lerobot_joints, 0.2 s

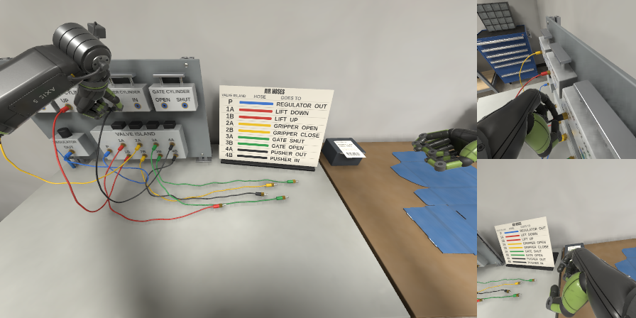R joints 124 102 -103 97 -55 63 -159, 410 -437 1088, 15 77 -62, 98 -18 1, 15, tips 17 25 106, 17 68 107, 6 43 74, -10 40 66, -21 39 59. L joints 105 47 -80 82 -124 106 -53, 601 369 1122, 51 -12 -85, 2 -99 15, 0, tips 14 -38 105, 19 -59 108, 7 -45 63, -10 -43 56, -22 -41 51. Torso joints 366. Base. Camera 103 -1 1345, 76 -1 -64, -2 -100 0
{"right_j1.pos": 123.6, "right_j2.pos": 101.6, "right_j3.pos": -103.2, "right_j4.pos": 96.8, "right_j5.pos": -55.3, "right_j6.pos": 63.0, "right_j7.pos": -158.8, "right_grip.pos": 16, "right_thumb_x.pos": 16.6, "right_thumb_y.pos": 25.5, "right_thumb_z.pos": 105.9, "right_index_x.pos": 17.2, "right_index_y.pos": 67.8, "right_index_z.pos": 107.2, "right_middle_x.pos": 6.0, "right_middle_y.pos": 43.3, "right_middle_z.pos": 74.1, "right_ring_x.pos": -10.2, "right_ring_y.pos": 40.2, "right_ring_z.pos": 66.1, "right_little_x.pos": -21.4, "right_little_y.pos": 38.7, "right_little_z.pos": 59.3, "left_j1.pos": 104.7, "left_j2.pos": 46.6, "left_j3.pos": -80.4, "left_j4.pos": 81.5, "left_j5.pos": -123.9, "left_j6.pos": 105.7, "left_j7.pos": -53.3, "left_grip.pos": 0, "left_thumb_x.pos": 14.3, "left_thumb_y.pos": -37.9, "left_thumb_z.pos": 105.0, "left_index_x.pos": 18.7, "left_index_y.pos": -58.9, "left_index_z.pos": 108.1, "left_middle_x.pos": 6.7, "left_middle_y.pos": -45.0, "left_middle_z.pos": 63.0, "left_ring_x.pos": -10.3, "left_ring_y.pos": -42.9, "left_ring_z.pos": 56.2, "left_little_x.pos": -21.9, "left_little_y.pos": -41.5, "left_little_z.pos": 51.1, "t1.pos": 366.2, "forward.pos": 0.0, "left.pos": 0.0, "turn_left.pos": 0.0}

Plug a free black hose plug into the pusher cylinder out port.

{"right_j1.pos": 123.6, "right_j2.pos": 101.6, "right_j3.pos": -103.2, "right_j4.pos": 96.8, "right_j5.pos": -55.3, "right_j6.pos": 63.0, "right_j7.pos": -158.8, "right_grip.pos": 16, "right_thumb_x.pos": 16.6, "right_thumb_y.pos": 26.0, "right_thumb_z.pos": 105.5, "right_index_x.pos": 17.1, "right_index_y.pos": 67.6, "right_index_z.pos": 107.2, "right_middle_x.pos": 6.5, "right_middle_y.pos": 43.2, "right_middle_z.pos": 74.6, "right_ring_x.pos": -10.3, "right_ring_y.pos": 40.1, "right_ring_z.pos": 66.1, "right_little_x.pos": -21.0, "right_little_y.pos": 38.8, "right_little_z.pos": 59.3, "left_j1.pos": 104.8, "left_j2.pos": 47.4, "left_j3.pos": -80.2, "left_j4.pos": 82.7, "left_j5.pos": -123.7, "left_j6.pos": 105.7, "left_j7.pos": -53.5, "left_grip.pos": 0, "left_thumb_x.pos": 20.3, "left_thumb_y.pos": -58.0, "left_thumb_z.pos": 91.4, "left_index_x.pos": 22.4, "left_index_y.pos": -38.3, "left_index_z.pos": 93.2, "left_middle_x.pos": 6.7, "left_middle_y.pos": -44.8, "left_middle_z.pos": 62.8, "left_ring_x.pos": -10.7, "left_ring_y.pos": -42.4, "left_ring_z.pos": 55.8, "left_little_x.pos": -21.3, "left_little_y.pos": -40.8, "left_little_z.pos": 51.6, "t1.pos": 366.3, "forward.pos": 0.3, "left.pos": 0.0, "turn_left.pos": 0.0}
